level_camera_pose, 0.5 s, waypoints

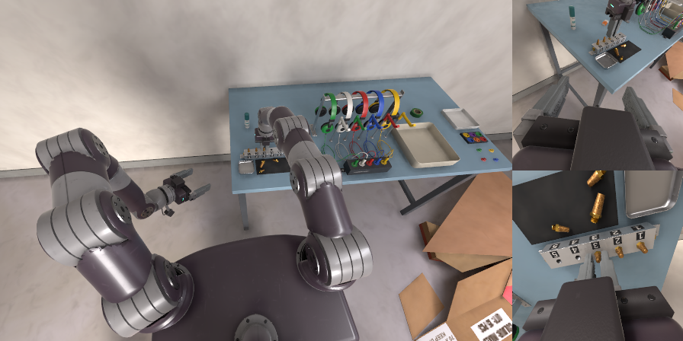R 40 783 635, -2 99 10, -100 -1 -6, 14. L -225 693 397, 58 45 68, 75 3 -66, 94. Camera 841, 0 84 54, 100 0 0
R510696409498599510400499494014 L444673349558545568575503434094

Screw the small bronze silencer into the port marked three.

R510696409498599510406495534000
